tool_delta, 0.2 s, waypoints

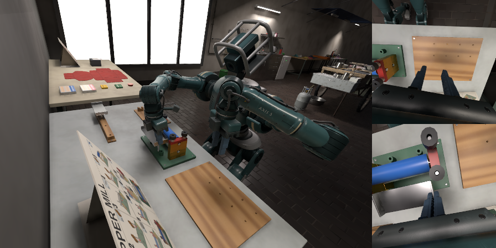R -64 417 602, 17 98 11, 55 0 -83, 3. L 151 349 497, 1 100 0, 38 0 -93, 38. Base. Camera 522, 5 48 88, 99 -11 0

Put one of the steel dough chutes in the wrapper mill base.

R515498503500497501497 L500500500499500501500 B500500500
